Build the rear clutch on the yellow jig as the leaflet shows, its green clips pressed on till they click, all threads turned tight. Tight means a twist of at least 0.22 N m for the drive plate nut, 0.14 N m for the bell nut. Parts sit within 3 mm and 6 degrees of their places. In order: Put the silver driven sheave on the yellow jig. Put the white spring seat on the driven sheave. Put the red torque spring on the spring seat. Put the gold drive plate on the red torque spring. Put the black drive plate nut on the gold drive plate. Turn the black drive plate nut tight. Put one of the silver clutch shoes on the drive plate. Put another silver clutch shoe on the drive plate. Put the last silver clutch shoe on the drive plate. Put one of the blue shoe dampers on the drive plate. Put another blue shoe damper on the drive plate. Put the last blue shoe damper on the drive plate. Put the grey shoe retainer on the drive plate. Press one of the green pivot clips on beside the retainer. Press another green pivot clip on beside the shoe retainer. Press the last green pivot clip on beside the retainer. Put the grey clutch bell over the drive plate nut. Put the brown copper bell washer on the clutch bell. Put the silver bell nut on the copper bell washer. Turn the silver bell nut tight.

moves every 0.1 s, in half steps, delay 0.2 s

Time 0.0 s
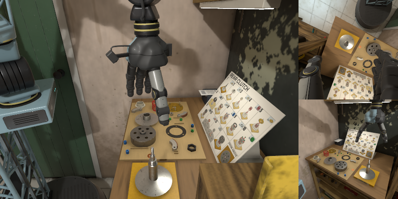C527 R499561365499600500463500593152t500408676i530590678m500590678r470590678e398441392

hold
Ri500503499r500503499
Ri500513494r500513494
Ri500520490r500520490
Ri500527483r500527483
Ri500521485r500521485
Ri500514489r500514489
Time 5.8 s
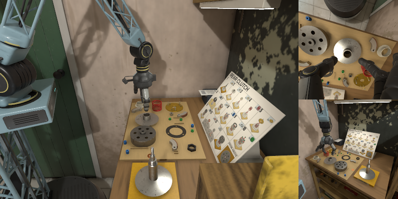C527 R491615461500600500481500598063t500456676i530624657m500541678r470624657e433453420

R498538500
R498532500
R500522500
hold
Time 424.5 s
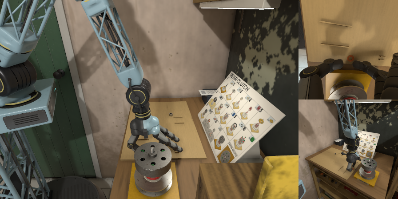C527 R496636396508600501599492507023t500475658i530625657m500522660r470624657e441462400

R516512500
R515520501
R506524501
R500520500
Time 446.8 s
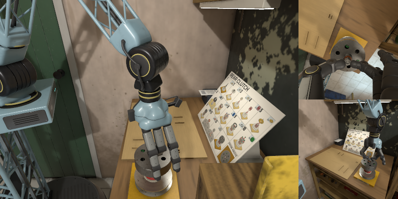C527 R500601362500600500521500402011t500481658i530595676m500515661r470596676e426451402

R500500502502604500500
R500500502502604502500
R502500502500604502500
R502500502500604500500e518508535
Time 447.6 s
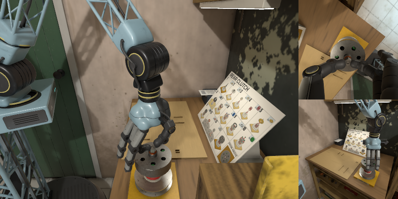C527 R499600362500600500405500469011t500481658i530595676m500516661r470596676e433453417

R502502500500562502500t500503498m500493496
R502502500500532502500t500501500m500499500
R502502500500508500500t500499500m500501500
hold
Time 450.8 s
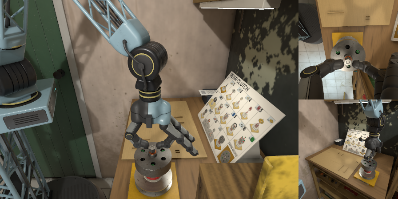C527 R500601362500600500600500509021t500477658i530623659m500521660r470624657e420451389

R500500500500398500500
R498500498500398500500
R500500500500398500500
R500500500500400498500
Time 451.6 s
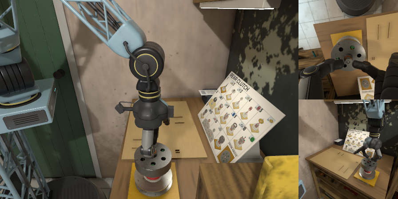C527 R500601362500600500504500600021t500477658i530623659m500521660r470624657e414454373

R500502500500444500500m500495500
R500504500500474500500t500504500m500495500
R500504502500508500500t500503500m500499500
R500502500500540500500t500499500m500499500
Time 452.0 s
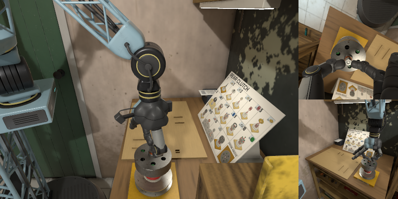C527 R500601362500600500462500593012t500481658i530622659m500516660r470624657e412456368

R500502500500568500500t500501499i500502498m500495498r500499501
R500502500500588500500t500503497i500498502m500492496r500494505
R500502500502600500500t500505497i500494505m500489495r500493506
R500500498502602500500i500492506m500490495r500492506
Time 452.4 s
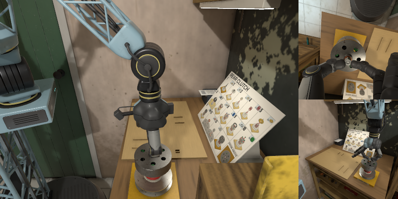C527 R500601362500600500502500600012t500481658i530621660m500516660r470623658e414454373

R500500498500602500500t500506497i500492506r500492506
R500500500500602500500i500494504r500492506
R500500500500602500500i500498501m500489495r500492505e514494534
R500500500502602500500r500492505
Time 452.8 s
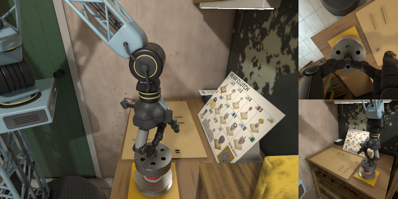C527 R500601362500600500568500573012t500481658i530608670m500516660r470613666e417452381

R500500500502602500500i500503498m500490495r500492505
R500500500500602500500r500492505
R500500500500602502500i500504497r500492504
R500500500502602500500r500493503
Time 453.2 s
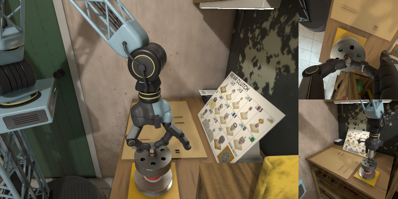C527 R500601362500600500599500510012t500481658i530605673m500516660r470603672e420451388

R500500500502602500500r500494503
R498500500500602500500
R500500502500602502500
R500500502500602500500
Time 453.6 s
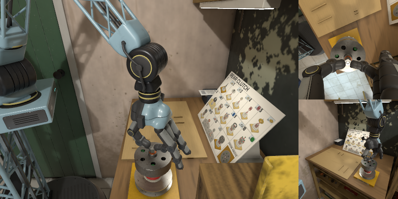C527 R500601362500600500581500442012t500481658i530602674m500515660r470595676e423451395

R500500502500602500500
R500500502500602500500e513502530
R500500502502602500500
R502500502502602500500
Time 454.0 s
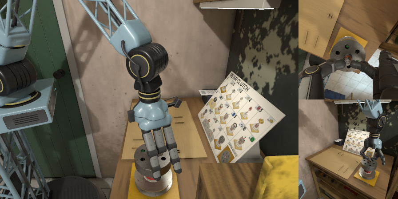C527 R499601362500600500523500403012t500481658i530602674m500515660r470595677e426451402

R502502502500602500500
R502502502500602502500
R502502502500602502500
R502502502502602500500
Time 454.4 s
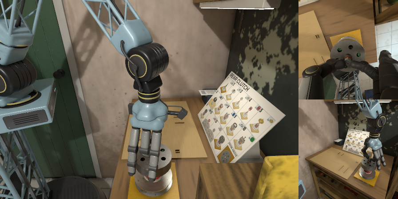C527 R499601362500600500452500412012t500481658i530602674m500515660r470595677e430452409

R502502502500602500500
R502502500500602500500
R504502499500598502500
R504502499500586500500e517512529
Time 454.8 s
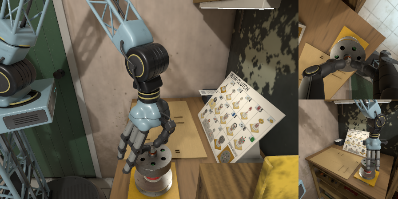C527 R499601362500600500403500474012t500481658i530602674m500516660r470595677e434454418

R504502499500568500500t500504498i500504497m500493497
R502502500500538500500t500501499i500501499m500497499
Rt500499500i500501500m500499500
Rm500501500
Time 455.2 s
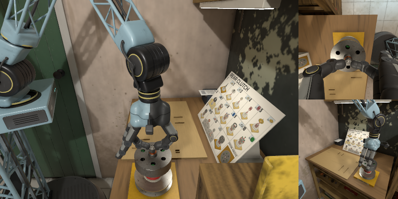C527 R499601362500600500401500514012t500481658i530600675m500516660r470595677e436456423

Rt500498500
Rt500497500m500501500
Rt500496500i500505497m500504500r500505497
Rm500504500
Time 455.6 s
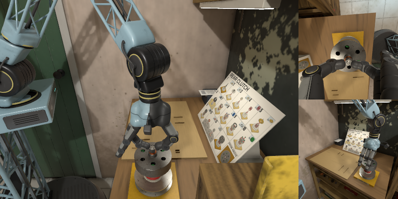C527 R500601362500600500401500514014t500480658i530602674m500517660r470595677e436456423

R500500500i500505497r500506497
R500498500500484500500i500511492m500501500r500515492
R500498500500458500500i500513490r500519488
R500500500500430500500i500509493r500517488
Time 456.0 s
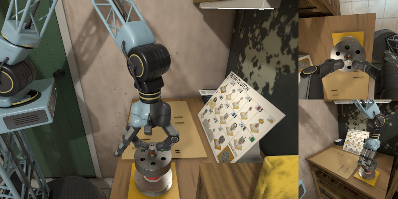C527 R500601362500600500401500510021t500477658i530609670m500521660r470604672e436456422

R500500498500412500500r500512491
R500500500500402500500i500512490r500508494
R500498500500398500500i500511491
R500498502500398498500i500510492r500502498
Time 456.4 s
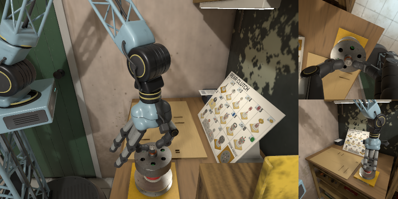C527 R500601362500600500411500455021t500477658i530615665m500521660r470623659e433454416

R500500500500398498500
R498500500498398500500
R498500500498398500500r500503497
R500498502500398500500e480494457
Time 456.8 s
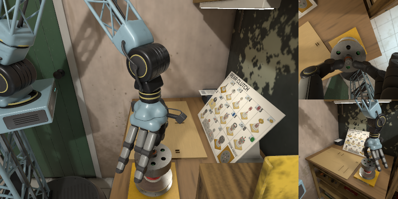C527 R500601362500600500463500407021t500477658i530623659m500521660r470622659e430452409

R500500500500398500500
R500500498500398500500
R498500502500400500500
R500498500500400500500
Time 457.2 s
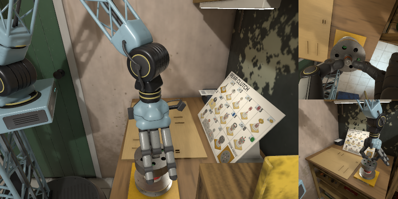C527 R500601362500600500534500406021t500477658i530623659m500521660r470622659e426451401

R500500498500398500500
R500500500500398500500
R498500500500398498500
R498500500500398498500
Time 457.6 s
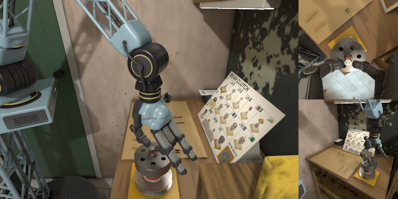C527 R500601362500600500588500452021t500477658i530623659m500521660r470622659e423451394

R500500500500398500500
R500500500498398500500e484504458
R500500500498400500500
R498500500500400500500
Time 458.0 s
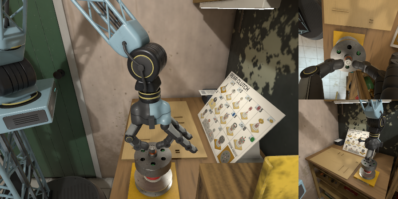C527 R500601362500600500598500522021t500477658i530623659m500521660r470623659e420451387

R500500500500398500500
R500500500500398500500
R500498500500398500500
R500500500500398500500
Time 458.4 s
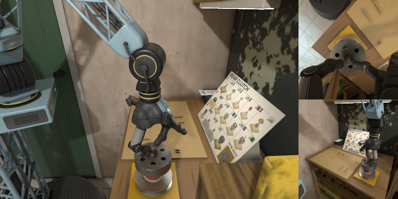C527 R500601362500600500551500586021t500477658i530623659m500521660r470623659e417452379

R500500500498398500500
R500500500498404500500t500502500m500498500r500502498
R500500502500416500500t500505500m500495500
R500502500500434500500e486512464
